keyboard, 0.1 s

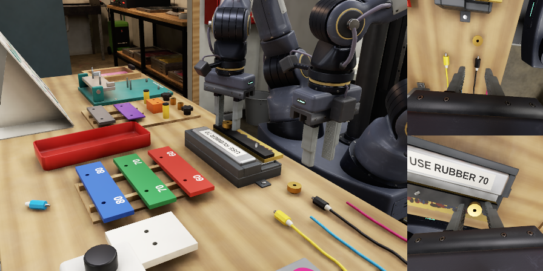R 60 318 816, 0 100 0, -77 0 64, 38. L 201 282 573, 0 100 0, 86 0 51, 38. Base. Camera 1243, 0 40 92, 100 -1 0

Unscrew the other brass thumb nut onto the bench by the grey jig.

R> s1 e13
